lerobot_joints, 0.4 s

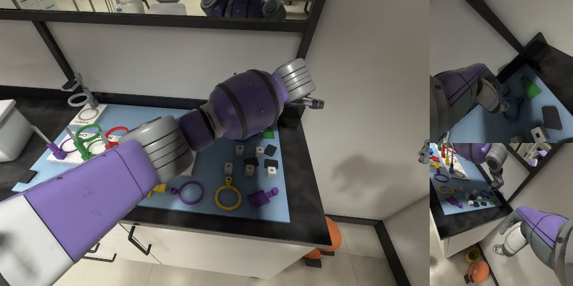R joints 49 110 -45 121 116 -42 -24, 345 -372 203, 0 0 -100, 84 54 0, 17, tips 15 24 124, 15 69 125, 7 44 74, -10 40 66. L joints 75 -8 -62 60 10 -90 52, 578 -73 90, 2 24 -97, -100 -3 -2, 16, tips 15 -25 124, 15 -68 126, 7 -44 74, -10 -40 66. Torso joints 519. Base. Head 6 49. Camera 106 8 497, 65 7 -75, 10 -99 0
{"right_j1.pos": 48.9, "right_j2.pos": 110.0, "right_j3.pos": -44.6, "right_j4.pos": 120.7, "right_j5.pos": 115.7, "right_j6.pos": -41.6, "right_j7.pos": -24.5, "right_grip.pos": 18, "right_thumb_x.pos": 14.8, "right_thumb_y.pos": 24.4, "right_thumb_z.pos": 124.3, "right_index_x.pos": 15.3, "right_index_y.pos": 69.2, "right_index_z.pos": 125.4, "right_middle_x.pos": 6.5, "right_middle_y.pos": 43.5, "right_middle_z.pos": 74.1, "right_ring_x.pos": -9.9, "right_ring_y.pos": 40.2, "right_ring_z.pos": 65.9, "left_j1.pos": 74.6, "left_j2.pos": -8.5, "left_j3.pos": -62.3, "left_j4.pos": 60.2, "left_j5.pos": 10.4, "left_j6.pos": -89.7, "left_j7.pos": 51.6, "left_grip.pos": 17, "left_thumb_x.pos": 14.9, "left_thumb_y.pos": -24.7, "left_thumb_z.pos": 124.1, "left_index_x.pos": 15.4, "left_index_y.pos": -68.4, "left_index_z.pos": 125.7, "left_middle_x.pos": 6.6, "left_middle_y.pos": -43.6, "left_middle_z.pos": 74.1, "left_ring_x.pos": -10.1, "left_ring_y.pos": -40.3, "left_ring_z.pos": 66.0, "t1.pos": 518.6, "forward.pos": 0.0, "left.pos": 0.0, "turn_left.pos": 0.0, "pan.pos": 5.9, "tilt.pos": 48.8}

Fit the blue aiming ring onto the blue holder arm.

{"right_j1.pos": 48.9, "right_j2.pos": 109.9, "right_j3.pos": -44.7, "right_j4.pos": 120.6, "right_j5.pos": 115.8, "right_j6.pos": -41.6, "right_j7.pos": -24.6, "right_grip.pos": 18, "right_thumb_x.pos": 14.8, "right_thumb_y.pos": 24.4, "right_thumb_z.pos": 124.3, "right_index_x.pos": 15.2, "right_index_y.pos": 69.0, "right_index_z.pos": 125.4, "right_middle_x.pos": 6.5, "right_middle_y.pos": 43.6, "right_middle_z.pos": 74.3, "right_ring_x.pos": -9.9, "right_ring_y.pos": 40.2, "right_ring_z.pos": 66.0, "left_j1.pos": 75.7, "left_j2.pos": -10.6, "left_j3.pos": -68.6, "left_j4.pos": 51.6, "left_j5.pos": 15.8, "left_j6.pos": -83.0, "left_j7.pos": 57.7, "left_grip.pos": 17, "left_thumb_x.pos": 14.9, "left_thumb_y.pos": -24.5, "left_thumb_z.pos": 124.1, "left_index_x.pos": 15.2, "left_index_y.pos": -68.3, "left_index_z.pos": 125.7, "left_middle_x.pos": 5.7, "left_middle_y.pos": -43.2, "left_middle_z.pos": 73.7, "left_ring_x.pos": -10.1, "left_ring_y.pos": -40.4, "left_ring_z.pos": 65.8, "t1.pos": 519.0, "forward.pos": 0.1, "left.pos": 0.1, "turn_left.pos": 0.0, "pan.pos": 5.8, "tilt.pos": 48.7}
